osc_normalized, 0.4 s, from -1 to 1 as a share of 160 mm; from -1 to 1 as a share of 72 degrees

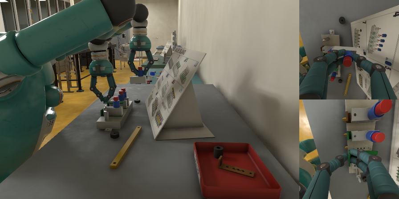R 336 38 86, 4 -1 -100, 95 -30 4, 0, tips 0 -9 145, 12 9 147, -12 8 147. L 498 113 169, 0 0 -100, 95 -31 0, 14, tips 0 16 145, 12 -15 146, -12 -15 146. Base. Camera 322 -855 317, 21 94 -27, 98 -22 -2

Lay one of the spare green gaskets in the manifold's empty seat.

[0.002, 0.005, -0.096, 0.004, 0.025, 0.063, 1.00, 0.000, 0.000, 0.000, 0.000, 0.000, 0.000, 0.000, 0.000, 0.000, 0.000, 0.000, 0.000, 0.000, 0.000, 0.000, 1.00, 0.000, 0.000, 0.000, 0.000, 0.000, 0.000, 0.000, 0.000, 0.000, 0.000, 0.000, 0.000]
